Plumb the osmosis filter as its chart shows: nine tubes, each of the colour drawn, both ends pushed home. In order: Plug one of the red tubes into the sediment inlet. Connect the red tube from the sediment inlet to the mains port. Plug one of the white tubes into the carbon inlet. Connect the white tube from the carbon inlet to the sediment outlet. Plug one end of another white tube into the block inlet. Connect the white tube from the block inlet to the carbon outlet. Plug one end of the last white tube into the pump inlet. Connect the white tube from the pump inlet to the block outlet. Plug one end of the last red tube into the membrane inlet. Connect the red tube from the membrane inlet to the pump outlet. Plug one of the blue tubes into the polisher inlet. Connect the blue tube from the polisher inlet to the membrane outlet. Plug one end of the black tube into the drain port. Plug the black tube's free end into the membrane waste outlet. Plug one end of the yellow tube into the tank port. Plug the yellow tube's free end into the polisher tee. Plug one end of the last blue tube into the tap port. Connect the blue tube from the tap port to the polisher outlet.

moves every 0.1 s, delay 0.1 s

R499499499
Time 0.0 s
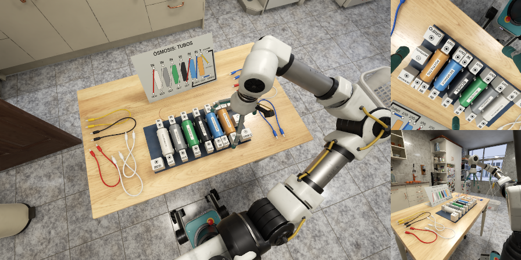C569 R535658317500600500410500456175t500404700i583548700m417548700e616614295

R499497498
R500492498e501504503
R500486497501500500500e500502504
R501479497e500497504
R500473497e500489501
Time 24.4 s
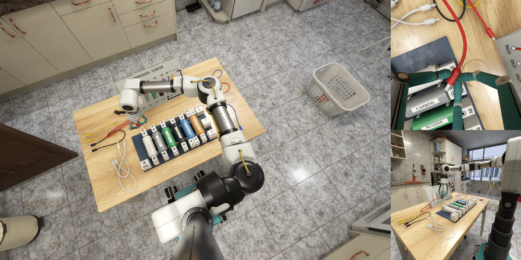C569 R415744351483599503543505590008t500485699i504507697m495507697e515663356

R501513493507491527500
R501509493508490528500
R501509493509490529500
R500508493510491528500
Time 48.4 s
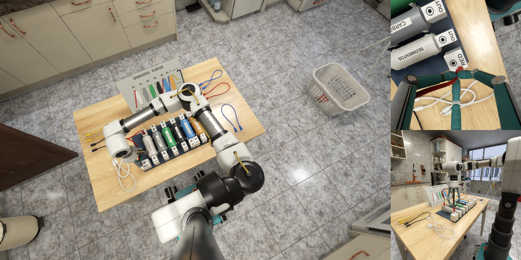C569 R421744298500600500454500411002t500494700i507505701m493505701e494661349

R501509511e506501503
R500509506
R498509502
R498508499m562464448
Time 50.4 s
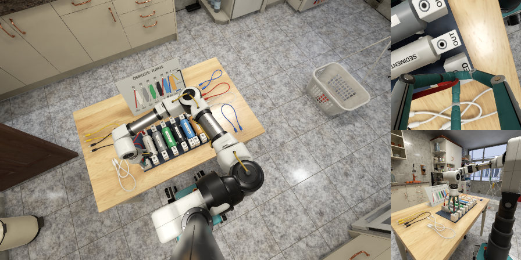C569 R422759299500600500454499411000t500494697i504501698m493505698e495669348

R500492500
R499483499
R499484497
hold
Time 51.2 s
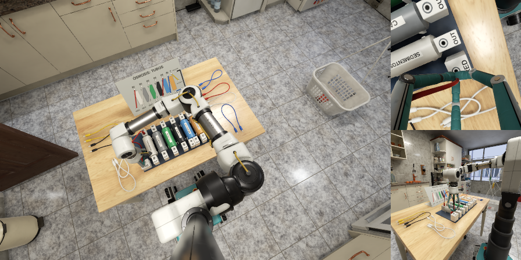C569 R422755299500600500454500411000t500494698i504500698m493504698e495666348

Rt500529489i468483483m534480483
Ri468482482
Rm533479483
R499496499t500523491i474485486m528482487
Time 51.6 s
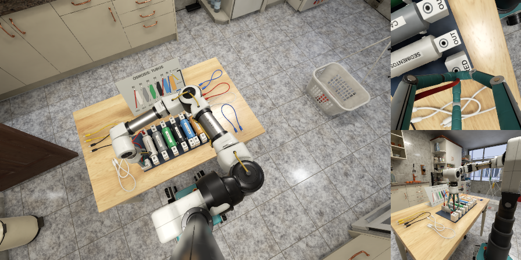C569 R422755299500600500454500411000t500496699i504502700m492506699e495666348

R499491498t500519493i478488489m524485490
R499484497t500517494i481489491m520486492
R499480496t500515495i483490492m518487493
R498478495t500513496i485491493m517488494
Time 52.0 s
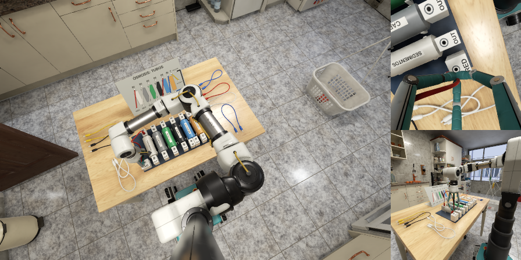C569 R422751299500600500454500411001t500496700i505503700m492507700e495665348

R497479494i485492493m516489494
R497483494t500512496i486492493m515489494
R498488495
R498492496t500511496i487493494
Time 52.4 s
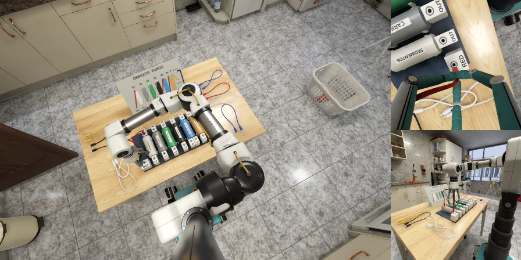C569 R421745298500600500454500411001t500496700i506502701m492507700e494662348

Rm514490495
R499498498
hold
hold
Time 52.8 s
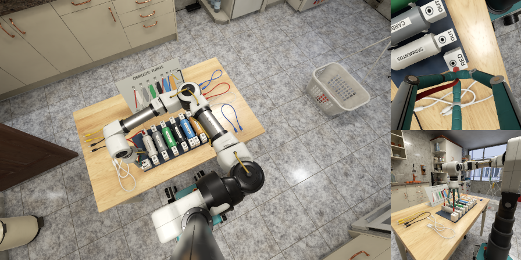C569 R421744297500600500454500411001t500496700i506502701m492507700e493661348

R502502501
R504505503
R506506504i487494494
R505506504
hold
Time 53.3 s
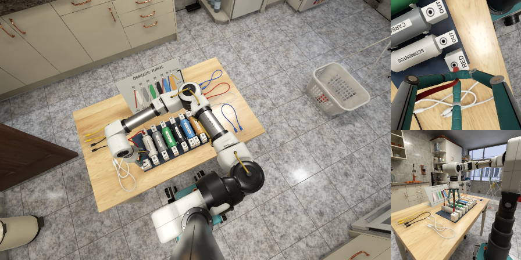C569 R422745298500600500454500411001t500496700i506502701m492507700e495662349

Rm513490495
hold
hold
R499502499
R498505499
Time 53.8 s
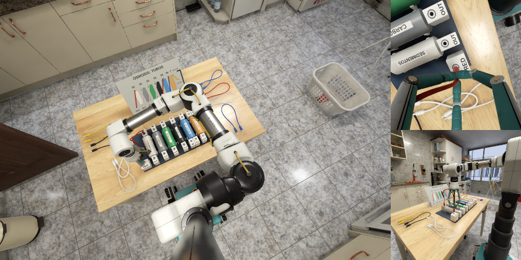C569 R423746299500600499454499411001t500496700i506502701m492507700e496662349

R498507500
R498508500
R499508501
R500508500t500510496
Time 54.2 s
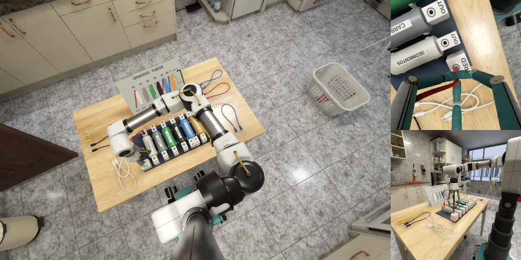C569 R422748299500600499454499411001t500496700i506502701m492507700e495663349

R501509500t500511496i486493494m514489495
R501510500t500513495i484492493m516488494
Rt500515494i482491491m518487492
R500505499t500516493i480490490m520486491
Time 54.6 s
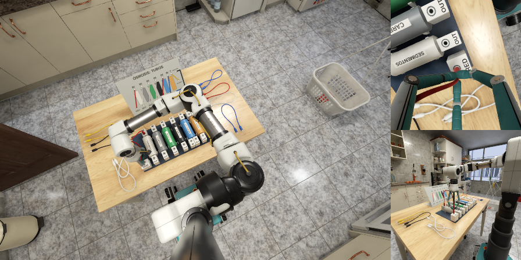C569 R422751300500600500454499411001t500496700i506502701m492507700e495665349

Rt500518493i478488489m522484490
Rt500519492i476487488m524483489
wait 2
R500502499t500531484i461479476m539475477
R500500499t500539479i453474468m547470469
Rt500527486i465480478m536476479
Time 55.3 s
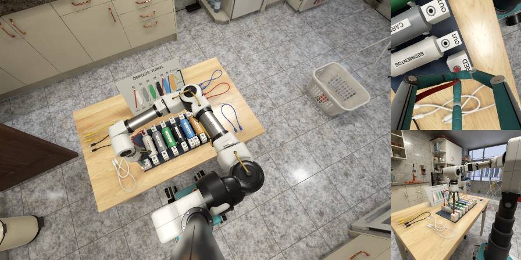C569 R422751300500600500454499411000t500497699i505502700m493507699e495665349

Rt500504495i490495493m512490493
Rt500488500i508505499m495500500
Rt500487500i511508500m492502500
Rt500487502i510511501m490503502
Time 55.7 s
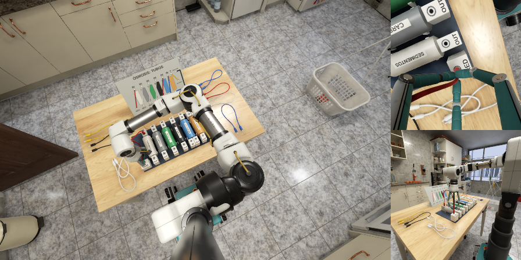C569 R423751300500600500454500411006t500491698i509501698m492506698e496665349

Rt500495501i506506501
Ri501501501m498501501
Rt500501500m501500500
R499498498t500501500
Ri499499500
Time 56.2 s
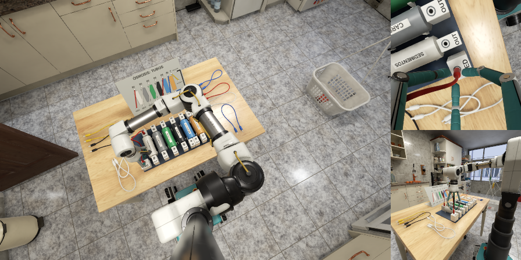C569 R423751300500600500454500411023t500482699i516510700m484509700e496665349

R498498498501500499500
R498499498
Rt500505500i495497500m505497500
hold
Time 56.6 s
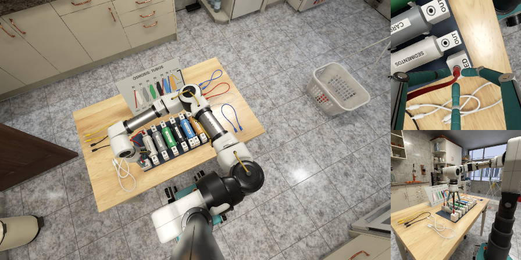C569 R422751300500600500454500411022t500483699i515509700m485509700e495664348

Rt500505500i495497500m505497500
Rt500505500i495497500m505497500
Rt500505500i495497500m505497500
Rt500505500i495497500m505497500
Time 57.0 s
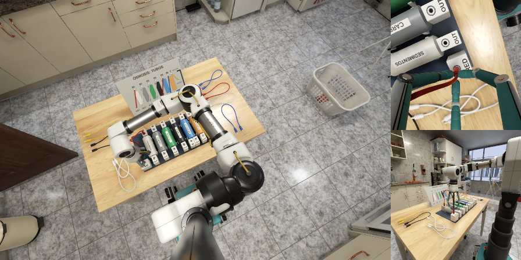C569 R422751300501600500454501411005t500491699i508505700m492504700e494664348

Rt500505500i494497499m505497499
Rt500506500i494496499m506497499
Rt500506500i493496499m507496499
Rt500502499i497498498
Rt500513494i483490492m516490492
Rt500534483i459476475m541477475
Rt500551470i440466453m559466453
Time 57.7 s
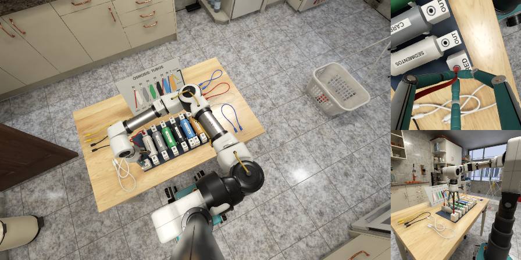C569 R422751300501600500454501411003t500493700i507504701m493504701e494664348

Rt500555465i436463445m564463445
R499502498
R499506498
R500511498
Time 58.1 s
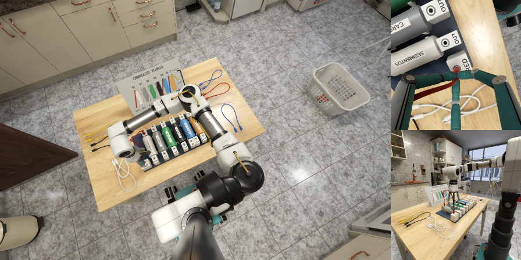C569 R422751300501600500454501411001t500494699i507504700m493504700e494664348

R500517499i437463447
R501522500t500554467m563464447
R501526500t500554468
R502525500t500552471i439465453m561466452
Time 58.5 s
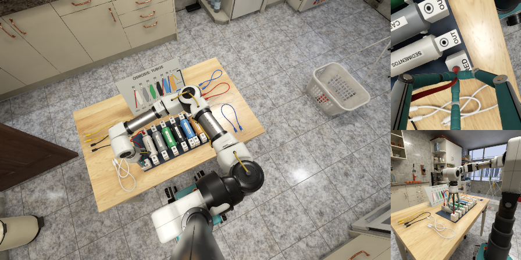C569 R421754300500600500454500411001t500493697i507504698m493503698e494666349

R502522501t500549475i442467459m558468458
Rt500544479i447469465m553470465
Rt500540483i452472471m548473471
R501515501t500535486i457475476m543476476
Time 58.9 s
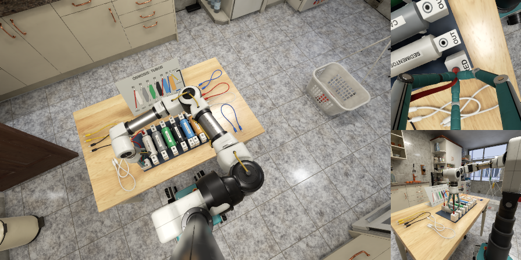C569 R420755300499600500454500411001t500493696i507504697m493503698e493667349

R500506501t500531489i463478481m537479481
R500501500t500525492i469481486m531482486
Rt500520494i475484490m525485490
R500503499t500514496i481488493m519489493
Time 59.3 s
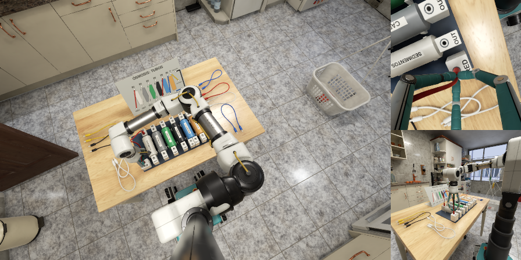C569 R421753300500600500454500411002t500494699i507506699m493505700e493666348

Rt500514496i481488493m518489493
R500505499t500516495i480487492m520488492
Ri478486492m521487491
R500505499t500518494i477485491m523486490
R500501499t500519493i476484489m524486489
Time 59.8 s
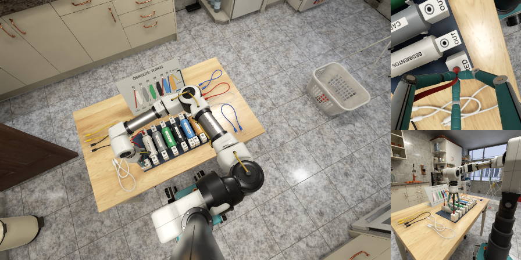C569 R422753300500600500454500411003t500494699i507506700m493504701e494666348

R500496499t500520492i474484488m526485487
Rt500521492i473483488m527484487
Rt500522491i472482486m528484486
R500503499t500523490i470482485m529483485
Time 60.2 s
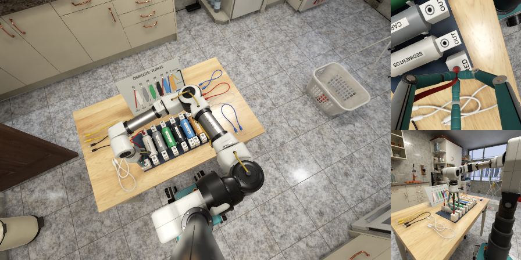C569 R422752299501600500454500411003t500494700i507505700m493504701e494665348

R500507499t500524490i469481484m531482484
R500505499t500525489i468480483m532482483
R499501499
Rt500518492i476485488m524486488
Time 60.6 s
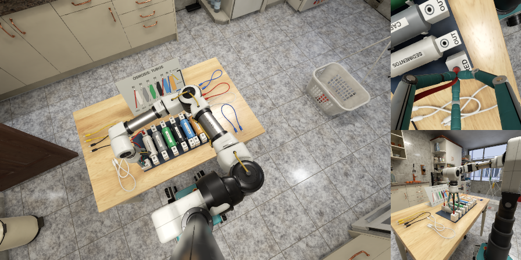C569 R422753300500600500454500411002t500494700i507505700m493504701e494666348

Rt500503497i492494495m508495495
Rt500494500i503501499m497502499
Rt500493500i505502500m495503499
Rt500492501i505503501m494504500
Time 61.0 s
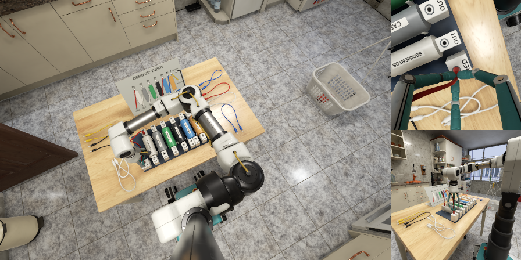C569 R422753299501600500454500411003t500492699i508505699m492503699e494666348

R500500499t500496500i504502500m496503500
Rt500499500i501500500m499501500
R500498499t500498500i503501500m498502500
R500492499t500492500i507504500m493504500
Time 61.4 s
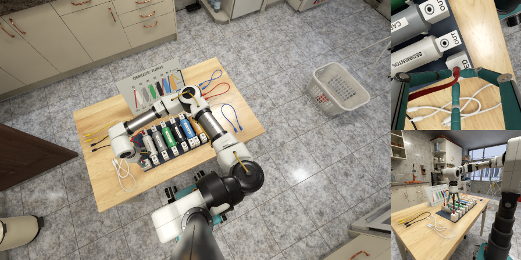C569 R422753299501600500454501411016t500485699i512507699m487507699e494666348

R499484499t500490500i508505500m492505500
R499475499t500493500
R500468499e501479503
R500462499e501475503
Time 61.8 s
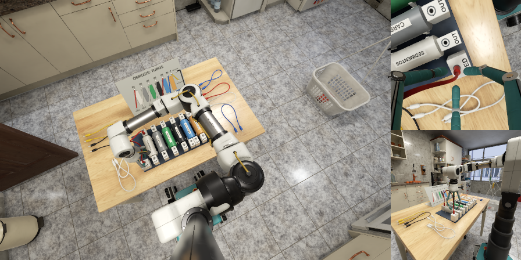C569 R422749300500600500454501411034t500476699i520512699m480512699e494664348

R499456499e502474503
R498449500500501500500
R497443503500503500500
R494438509500506500500
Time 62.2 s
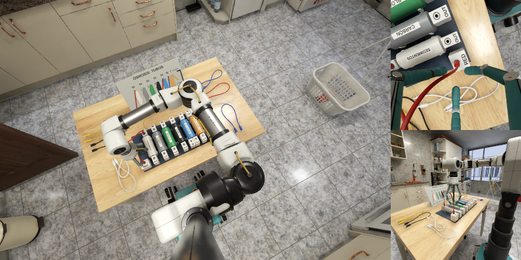C569 R422733300500600500454500411035t500476699i521512699m479512699e495653349

R490437514500510500500
R484441523500514500500
R479449530500518499500
R477461534500520499500
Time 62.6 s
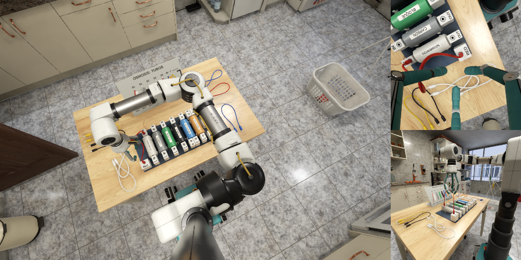C569 R419715305500600500445500416035t500476699i521512699m479512699e495645349

R477472534500519500500
R481483529501516500500
R485491522501511500500
R491497512501507500500
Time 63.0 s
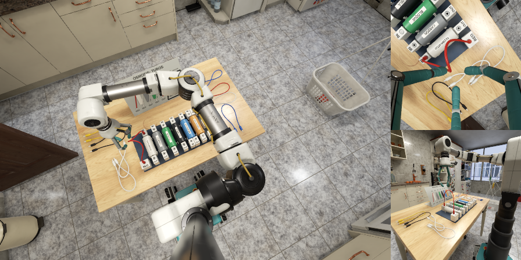C569 R411704317501600500427500431035t500476699i521512699m479512699e494638347

hold
hold
hold
R500499498
